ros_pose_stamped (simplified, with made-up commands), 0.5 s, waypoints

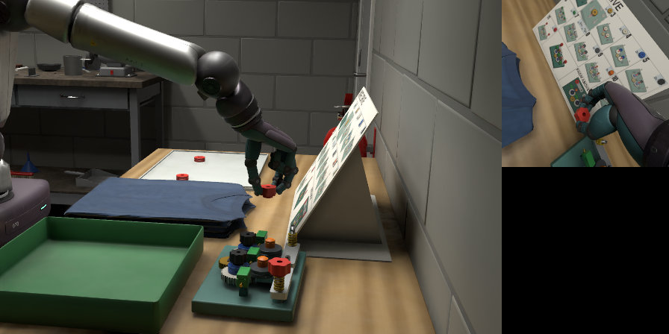R 648 -30 117, 0 0 -100, 82 57 0, 23, tips 14 26 124, 24 63 125, 6 65 125, -10 43 56, -22 42 51. Base. Camera 733 -1094 412, -11 97 -24, 99 11 2
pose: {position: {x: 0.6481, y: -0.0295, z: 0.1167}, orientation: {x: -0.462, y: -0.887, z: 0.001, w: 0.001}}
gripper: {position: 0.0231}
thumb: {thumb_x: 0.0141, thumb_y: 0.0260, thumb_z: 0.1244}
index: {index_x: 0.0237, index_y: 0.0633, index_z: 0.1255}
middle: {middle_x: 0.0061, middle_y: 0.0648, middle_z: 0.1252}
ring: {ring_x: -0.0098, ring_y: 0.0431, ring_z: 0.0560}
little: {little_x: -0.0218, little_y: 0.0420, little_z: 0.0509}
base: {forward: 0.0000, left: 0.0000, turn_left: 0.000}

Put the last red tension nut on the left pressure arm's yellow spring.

pose: {position: {x: 0.6967, y: -0.1227, z: 0.1072}, orientation: {x: -0.381, y: -0.924, z: 0.001, w: -0.002}}
gripper: {position: 0.0086}
thumb: {thumb_x: 0.0154, thumb_y: 0.0389, thumb_z: 0.1215}
index: {index_x: 0.0225, index_y: 0.0552, index_z: 0.1231}
middle: {middle_x: 0.0060, middle_y: 0.0601, middle_z: 0.1236}
ring: {ring_x: -0.0100, ring_y: 0.0426, ring_z: 0.0559}
little: {little_x: -0.0211, little_y: 0.0413, little_z: 0.0515}
